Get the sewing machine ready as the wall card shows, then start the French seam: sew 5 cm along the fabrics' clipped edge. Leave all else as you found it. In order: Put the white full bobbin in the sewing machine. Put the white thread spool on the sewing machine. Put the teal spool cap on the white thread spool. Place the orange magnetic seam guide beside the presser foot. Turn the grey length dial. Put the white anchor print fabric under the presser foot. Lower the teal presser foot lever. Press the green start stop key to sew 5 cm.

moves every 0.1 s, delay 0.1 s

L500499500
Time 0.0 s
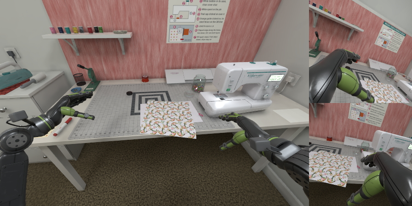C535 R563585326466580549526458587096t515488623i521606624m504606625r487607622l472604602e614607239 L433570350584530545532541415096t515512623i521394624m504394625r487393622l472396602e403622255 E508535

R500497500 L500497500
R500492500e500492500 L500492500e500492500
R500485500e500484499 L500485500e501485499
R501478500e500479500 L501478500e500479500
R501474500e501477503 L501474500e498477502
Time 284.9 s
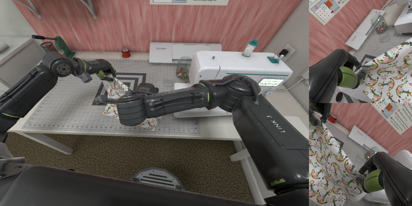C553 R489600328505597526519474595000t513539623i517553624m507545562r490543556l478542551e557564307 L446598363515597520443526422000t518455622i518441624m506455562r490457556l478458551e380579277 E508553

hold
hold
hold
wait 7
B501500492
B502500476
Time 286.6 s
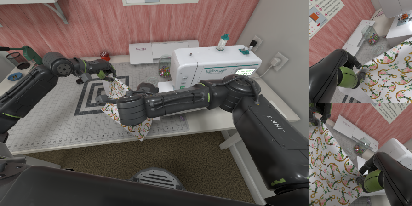C553 R490600328505597525519474595000t513540623i517553624m507545562r490543556l478542551e556564308 L446599363515597520443526422000t518455622i518441624m506455562r490457556l478458551e379579274 E508553

B502500475
hold
hold
hold
hold
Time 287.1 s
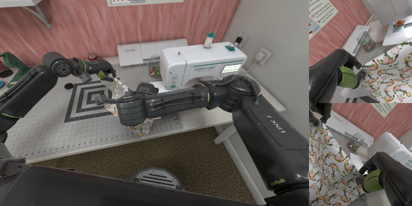C553 R489600328505597526519474595000t513540623i517553624m507545562r490543556l478542551e558564307 L446598362515597521443526422000t518455622i518441624m506455562r490457556l478458551e380579277 E508553

hold
R501499499
hold
hold
R501499497500501500500e498495501 L503499500500502500500
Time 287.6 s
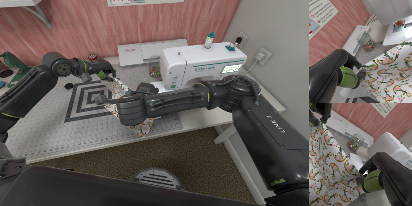C553 R489600328505597525519474595000t513540623i517553624m507545562r490543556l478542551e558564307 L446599362515597520443526422000t518455622i518441624m506455562r490457556l478458551e380579277 E508553

R501500495500503500500e495488502 L507499503500505500500
R502500493500506500500e490477503 L512499507500509501500
R502500491500508500500e487471503 L517500510499513501500
R501500491500510500500e482468502 L522501512499516501500
R501500491500512500500e478470500 L525500514499517502500e512506515
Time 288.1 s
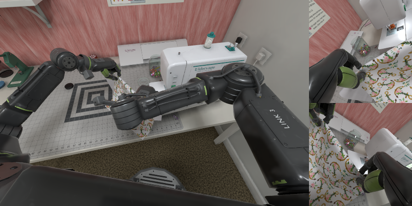C553 R490601325507597525529474592000t513540623i517553624m507545562r490543556l478542551e554555308 L452599366518597516430524432000t519455622i518441624m506455562r490457556l478458551e385582283 E508553

R501501493500513500500i504479490e478476498 L527500516499518502500e530505533
R500500496500513500500e480481497 L528499517499518503500
R501501499499512500500e484486497 L529500516499517503500
R502501501499511500500e486492497 L527500515499515503500
R504500503500510500500 L525500513499511503500
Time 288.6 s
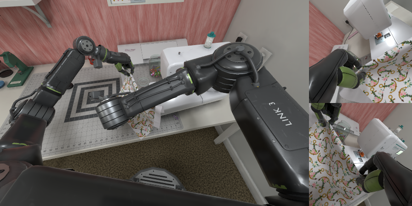C553 R490602324513597522550474583000t513539623i517553624m507545562r490543556l478542551e544542307 L467600375517598508411519459000t519455622i518441624m506455562r490457556l478458551e401584300 E508553

R507501505499508500500e499500500 L522500512499508503500
R509501506499506501500e505500501 L521500512500507503500
R511501508498505502500 L522501512500506504500
R512502509497505502500 L522502513499505504500
R513501509497505502500e512508502 L521500513499504504500
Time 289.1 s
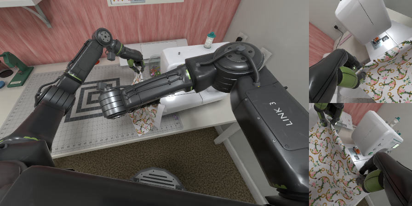C553 R494603328515597518561477575000t513539623i517553624m507545562r490543556l478542551e544542307 L479601382512599503404513473000t519455622i518441624m506455562r490457556l478458551e417580312 E508553

R512501509498504502500e513509502 L519500511500504505500
R510501507498503502500 L516500509500503504500
R508501505498502502500 L512500507500502503500
R505500502 L507499504
R503499500499500501500 L503499501
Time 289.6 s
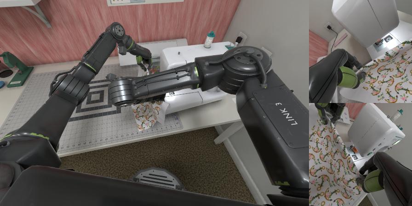C553 R499604332512598513567482572000t513539623i517553624m507545562r490543556l478542551e550545308 L487602387506600501402506479000t519455622i518441624m506455562r490457556l478458551e430573318 E508553

hold
L501499499
L501498499500500501500
hold
hold
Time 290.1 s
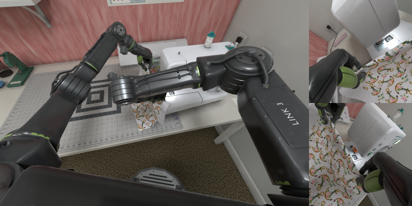C553 R499604333512599513568483572000t513539623i517553624m507545562r490543556l478542551e551545308 L488602387505600501402505479000t519455622i518441624m506455562r490457556l478458551e431573319 E508553

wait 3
R503500498 L503500499
R506501499 L507501499
R512502500498500501500 L512502500
R517503501497500502500 L517502501
R519504502498499503500e520492499 L520503502
